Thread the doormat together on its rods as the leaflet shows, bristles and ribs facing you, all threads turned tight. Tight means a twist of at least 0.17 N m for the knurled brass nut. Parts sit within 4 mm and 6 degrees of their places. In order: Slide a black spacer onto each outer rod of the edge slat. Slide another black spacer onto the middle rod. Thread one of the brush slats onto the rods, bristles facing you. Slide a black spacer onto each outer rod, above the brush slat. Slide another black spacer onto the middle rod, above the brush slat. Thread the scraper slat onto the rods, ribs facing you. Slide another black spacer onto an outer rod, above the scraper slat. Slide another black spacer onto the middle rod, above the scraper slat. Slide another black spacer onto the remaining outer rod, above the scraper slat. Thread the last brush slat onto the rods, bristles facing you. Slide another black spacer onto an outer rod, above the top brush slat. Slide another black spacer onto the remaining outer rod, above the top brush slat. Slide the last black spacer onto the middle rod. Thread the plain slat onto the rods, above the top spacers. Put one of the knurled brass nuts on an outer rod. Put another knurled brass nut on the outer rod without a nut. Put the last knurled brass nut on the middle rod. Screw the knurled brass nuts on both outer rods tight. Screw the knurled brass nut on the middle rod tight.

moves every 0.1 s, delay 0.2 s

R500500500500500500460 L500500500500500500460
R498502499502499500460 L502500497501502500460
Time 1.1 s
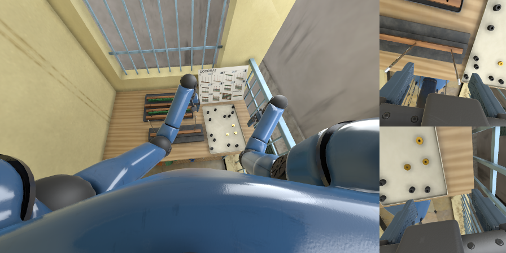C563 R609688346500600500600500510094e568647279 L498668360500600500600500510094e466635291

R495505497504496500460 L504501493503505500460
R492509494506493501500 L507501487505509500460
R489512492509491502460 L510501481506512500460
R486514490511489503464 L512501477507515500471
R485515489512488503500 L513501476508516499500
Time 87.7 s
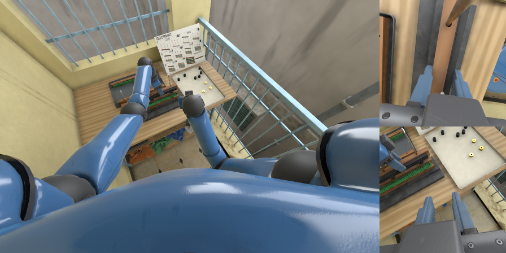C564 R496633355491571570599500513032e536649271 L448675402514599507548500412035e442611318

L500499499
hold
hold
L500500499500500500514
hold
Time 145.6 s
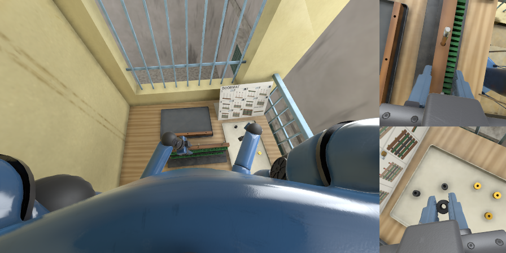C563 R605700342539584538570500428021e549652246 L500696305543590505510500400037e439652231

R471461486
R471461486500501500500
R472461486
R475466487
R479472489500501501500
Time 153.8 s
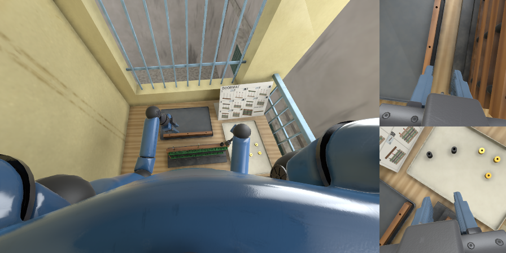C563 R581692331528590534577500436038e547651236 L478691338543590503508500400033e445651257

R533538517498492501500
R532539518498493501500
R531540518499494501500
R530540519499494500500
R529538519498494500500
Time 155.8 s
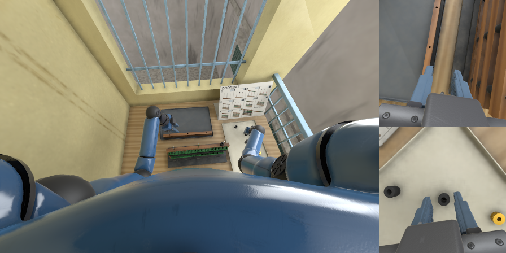C563 R617741353515593534591500459038e568648277 L478690338543590503508500400033e445651258

hold
R500501500
hold
R500499500500500500462
hold
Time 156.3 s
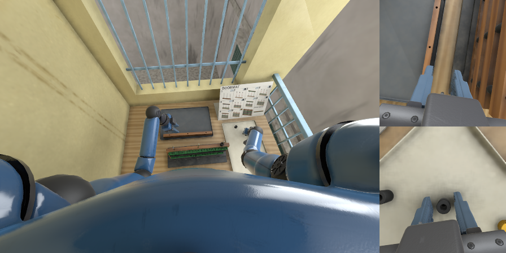C563 R617746354515593534591500459038e570646279 L478690338543590503508500400033e445651258

hold
hold
hold
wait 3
R499490499
R496479499500499500500
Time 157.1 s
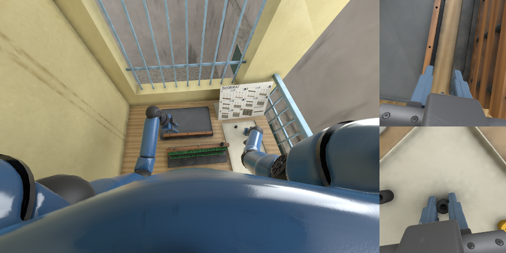C563 R617746354515593534591500459021e570646279 L478690338543590503508500400033e445651258

R484472495500495500500
R470470491500491500500
R460470488500488500500
R455471487499486500500
R453473487499485501500
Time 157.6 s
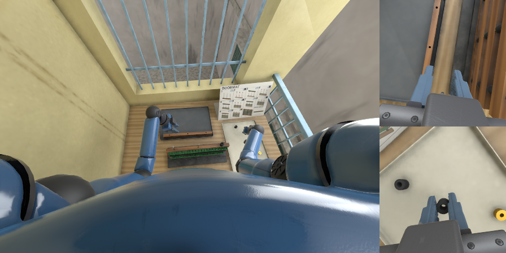C564 R610734351513593534594500465021e562650269 L478690338543590503508500400033e445651257

R453474488499485501500
R454474488500486501500
R453473487500486501500
R452473486499485501500
R453474487499485500500
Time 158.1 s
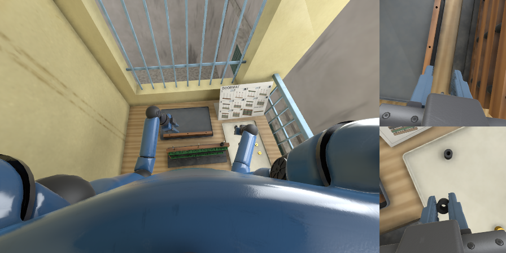C564 R583718344503593536600500493021e550653248 L478690338543590503508500400033e445651257

R453475487500486501500
R452474486500486501500
R452474486500485501500
R452475486500485501500
R453475486500486501500
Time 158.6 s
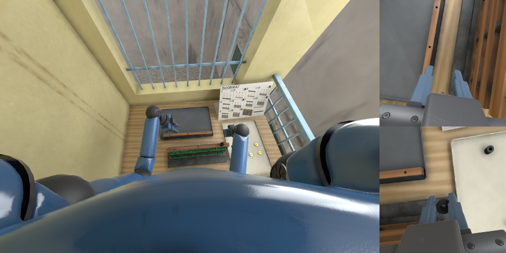C563 R558703336494594535598499520021e549651236 L478690338543590503508500400033e446651258

R453475486499486501500
R452476485499485501500
R451477485500485501500
R451478484500486501500
R451478483500486501500
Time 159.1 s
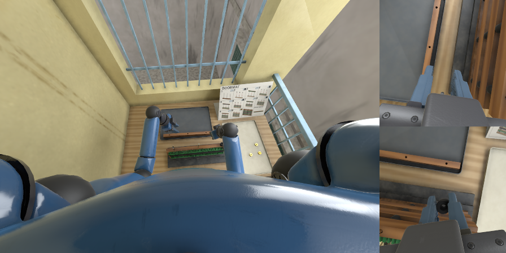C563 R532689329484594532589499545021e555651233 L478690338543590503508500400033e445651258

R451479482500485501500
R450481482500485501500
R450483482500485501500
R450485480500485501500
R449488479499485501500
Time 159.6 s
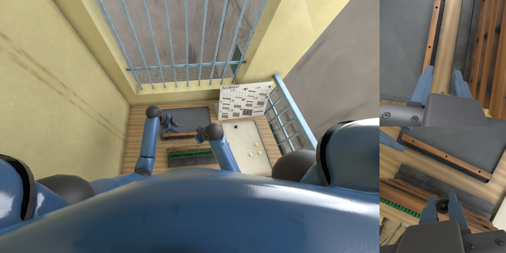C563 R505678319476593527574499567021e559652241 L478690338543590503508500400033e445651258

R449490479499486501500
R455494481500487501500
R462497484500489501500
R472499488499492501500
R481499492499495500500
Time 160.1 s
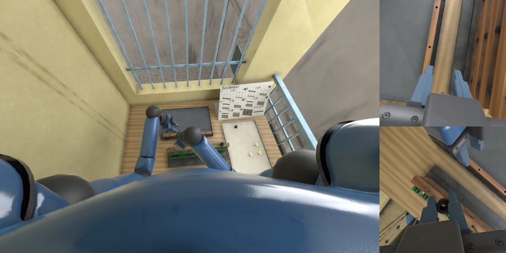C563 R480673309470593521555499584021e553653251 L478690338543590503508500400033e446651258

R490500496500497500500
hold
hold
hold
R500503500
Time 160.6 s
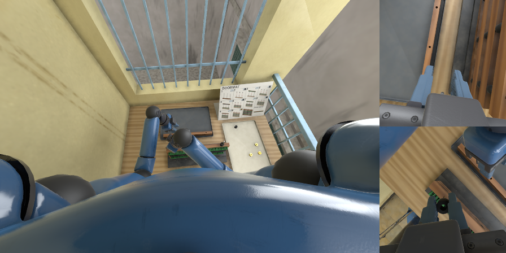C563 R473672306468593518549500587021e550653253 L478690338543590503508500400033e445651258

R500506500
R501507500
R501507500
R500507500
R500505500
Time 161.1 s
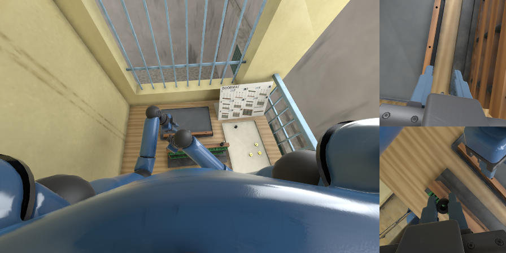C563 R473675306468593518549500587021e551653252 L478690338543590503508500400033e446651258

R500503499
hold
R500500500
hold
R500500500
R500505500
R500512500
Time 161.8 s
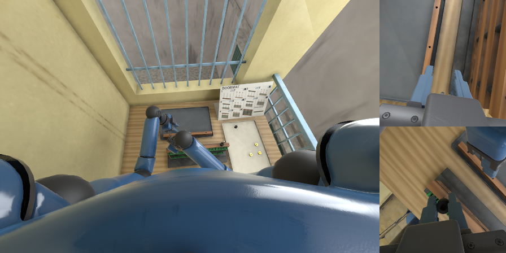C563 R473677306468593518549500587021e552653252 L478690338543590503508500400033e446651258

R500519500
R500524500
R501523499
R500519499
R500514500
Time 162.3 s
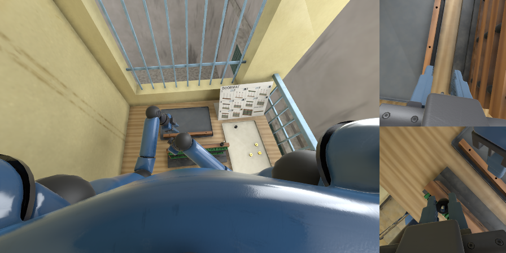C563 R473687306468593518549500587021e555653250 L478690338543590503508500400033e445651258

R500509500500500500514
R500504500
hold
hold
hold
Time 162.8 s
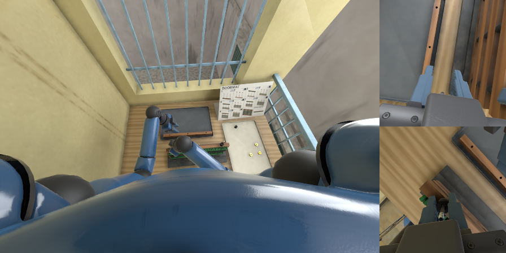C563 R473692306468593518549500587030e555653249 L478690338543590503508500400033e445651258

hold
R504490498 L501508502
R508479496 L502517505
R512469494500501500500 L503526508
R518463495500502500503 L503533510
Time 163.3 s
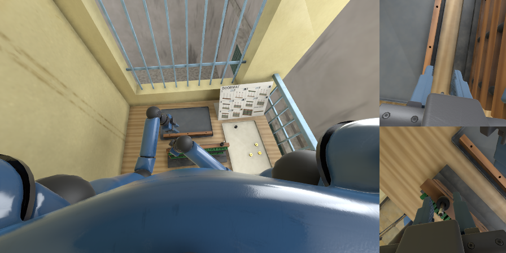C563 R475688305468593518549500587035e556653248 L479694339543590503508500400033e446651258

R529465501500505500500 L504538511
R538473509500508500500 L504541512
R543487518500510500500 L504541513
R545500525500511500500 L504540512
R545508529500511500500 L504535511
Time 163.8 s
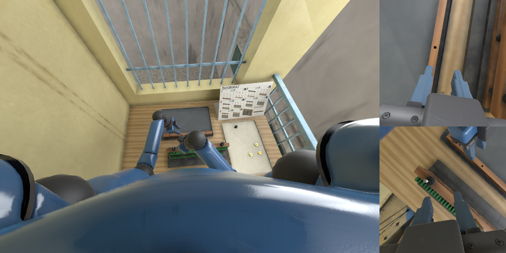C563 R492672308469593522558500581038e560652243 L481715345544590503507499400033e447649265

R544513530501511500500 L503530509
R543515530501511500500 L502522507
R542516529501511500500 L501514504
R542518529502510500500 L500506501
R542519528502510501500 L500501500
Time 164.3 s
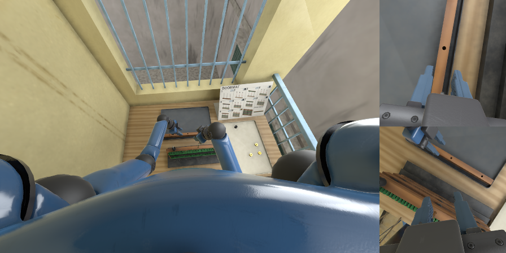C563 R515679324473592528573501568038e557651236 L482730350544590503507500400033e448646275

R543520527502510501500
R543522527502510500500
R543524526502511500500
R543524525502511500500
R543526523502510500500
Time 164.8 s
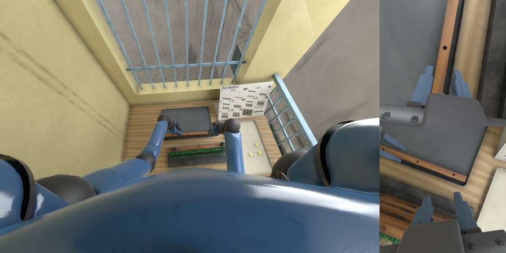C563 R538690338477591535584501553038e551652239 L482730350543590503508500400033e448646275

R542527521502510500500
R542529520503511500500
R542530519503511500500
R541531517503511501500
R541531517503511501500
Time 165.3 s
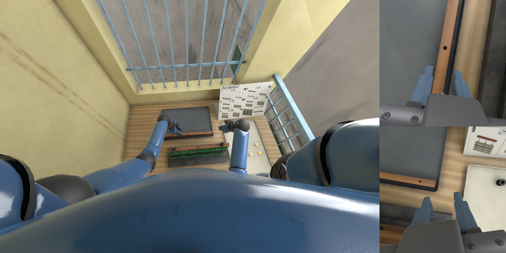C563 R559704349482589542592500538038e550652246 L482730350543590503508500400033e448646275

R541532518503511500500
R540533518503511500500
R540532518504512500500
R539530518504512500500
R535526517503511499500
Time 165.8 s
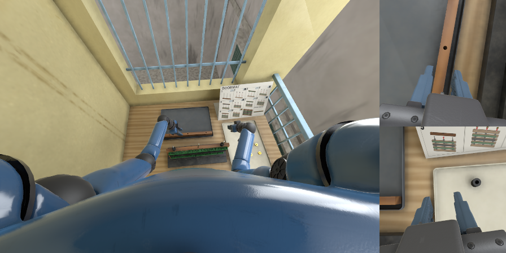C563 R581721358490586549598501519038e554653257 L482730350543590503508500400033e448646275

R530521516502509499500
R523515512502507500500
R516509508502505500500
R507504504
R502501501500501499500
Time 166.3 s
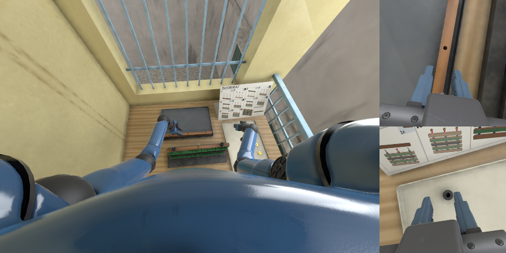C564 R597733367498584555600501502038e562650272 L482731350543590503508500400033e448646275

R500500499
hold
R500501501 L500501500
R500509503 L500509500
R501517506 L501517500
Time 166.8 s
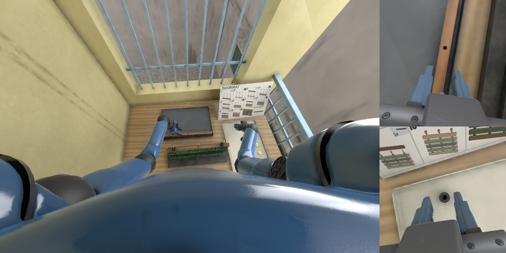C563 R598734367499584555600500501038e563650273 L482731350543590503508500400033e448646275

R501520508 L501520500500501500500
R500519507 L501518501
R500515505 L500514500
R500510503 L499510500
R500505501
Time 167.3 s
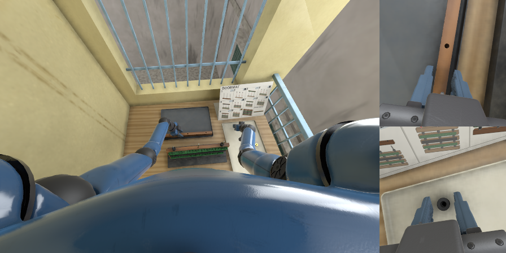C564 R598744371499584555600500501038e568646282 L483740350544590503507500400033e449643282

hold
L500500499
R500499499500500500462 L500500499500500500467
hold
R500500500
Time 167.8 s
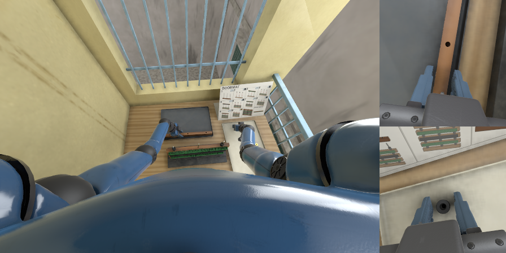C563 R598745371499584555600500501038e569645285 L483741350544590503507500400033e449642283

hold
hold
hold
hold
hold
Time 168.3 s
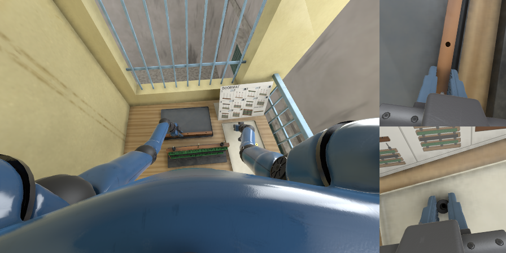C563 R598745371499584555600500501020e569645285 L482741350544590503507500400021e449642283

R500489500
R498478498
R492471492
R485466486500499500500
R479463480499498500500
R474463476499498500500
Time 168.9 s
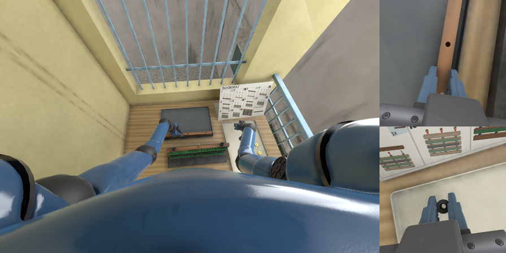C563 R594733368499584554600500502020e561650272 L482741350544590503507500400021e449642283

R470464474499498500500 L500492500
R469465473499498501500 L501482499
R468467473500497501500 L503471495
R468468473500497500500 L505463487
R467469473 L507459480500499500500
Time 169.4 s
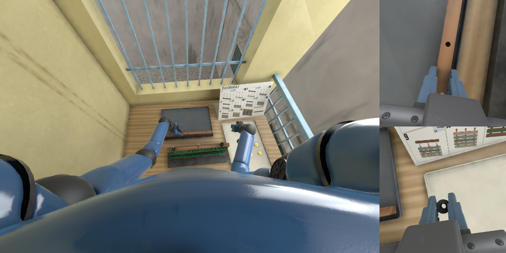C564 R581715355498585553600500505020e552653253 L483736349543590503507500400021e449644279

R465469473500498501500 L509458474
R464469474500498501500 L511459471500499499500
R463470475 L512461470
R462471476500498500500 L512466472
R462471476 L510471475499500499500
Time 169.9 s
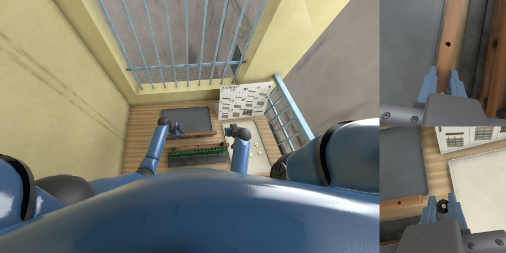C563 R560696340496585553600499508020e547650230 L488712335542591504509501400021e447652255

R460472477500499501500 L508477480
R459473478501499501500 L506484486
R458474478 L504492493500500499500
R458475479501499501500 L502497498
R457477479501500501500
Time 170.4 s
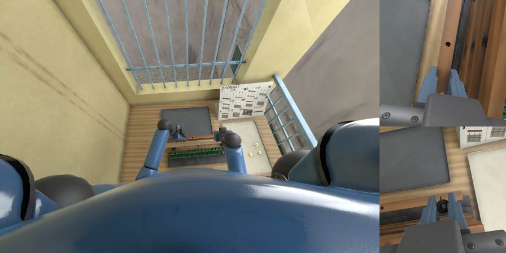C563 R539681327496584554600499510020e559646219 L491702326543590504509500400021e445653247

R455479477
R458485477
R465491479
R473496482
R481501486
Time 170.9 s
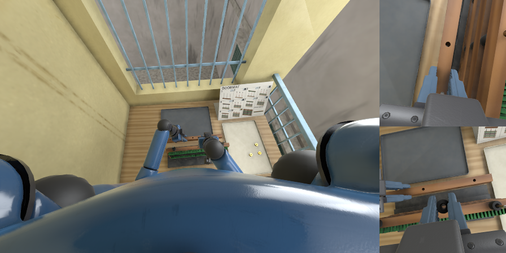C564 R517671315495584555600500509020e574647230 L491701325543590504509500400021e445653246

R490502492
hold
hold
R500504499
R500507498
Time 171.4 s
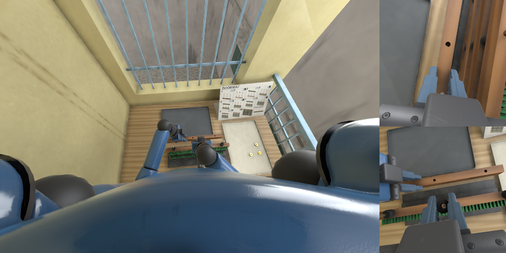C563 R512672311495584554600500510020e576647234 L491701326543590504509500400021e445653246

R500508499
R499507500
R499506500
R500505500
R500503500
